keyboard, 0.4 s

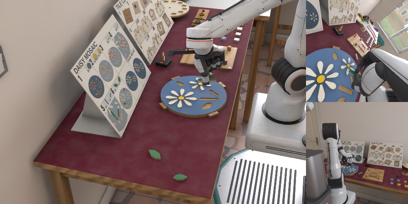R 187 906 1311, 19 98 -4, 17 0 98, 0, tips 24 50 155, 26 77 157, 9 63 97, -14 58 87, -31 57 78. Base. Camera 969, -2 61 79, 100 3 0

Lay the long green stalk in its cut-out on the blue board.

> d6 f29 s46 i1 q3
